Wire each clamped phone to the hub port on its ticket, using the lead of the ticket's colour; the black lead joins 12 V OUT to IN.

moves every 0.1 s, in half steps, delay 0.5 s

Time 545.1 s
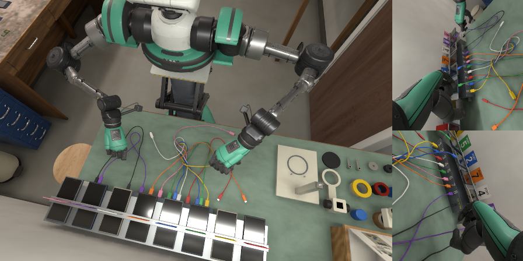C565 R423701321471595486534496406012t517528607i517567608m506544574r490540566l479539560e363662405 L528671295509593464597500524014t517474606i517432608m506456575r490460566l479461560e602633379

R521512528501544494500
R517510523499534496500e531522481
R516508519499530496500e511486467
R518508518499528494500e491426439
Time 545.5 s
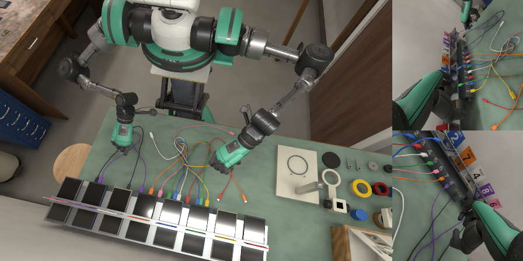C565 R428703329475597498491496401012t517528607i517567608m506544574r490540566l479539560e370671399 L528671295509593464597500524014t517474606i517432608m506456575r490460566l479461560e602633379

R521510522499534494500e488384419
R521512528497542495500e507384419
R522514534497546495500e525404429
R524518536496546493500e537434443
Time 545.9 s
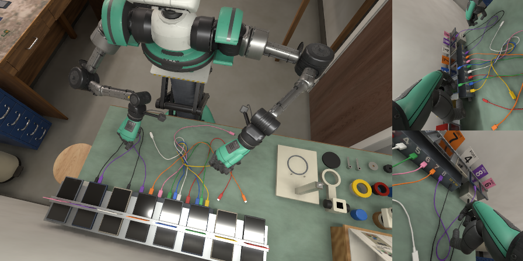C565 R433706335481598505458496410012t517528607i517567608m506544574r490540566l479539560e378677394 L528671295509593464597500524014t517474606i517432608m506456575r490460566l479461560e602633379

R524522534497544495500e540462456
R521526530497538497500e538482467
R517530523499530496500e530494477
R514532515499522496500e523498485
